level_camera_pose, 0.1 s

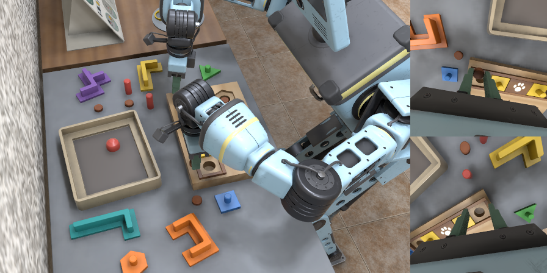R -79 929 1019, -9 100 3, 6 -2 100, 44. L -25 932 744, -1 100 0, -24 -1 97, 24. Base. Camera 1022, 0 75 66, 100 0 0
R480732505491600503506498600044 L494733436499600500476499597024 B500500500

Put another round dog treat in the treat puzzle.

R467732504487599504516498599044 L502736442500600501476499597021
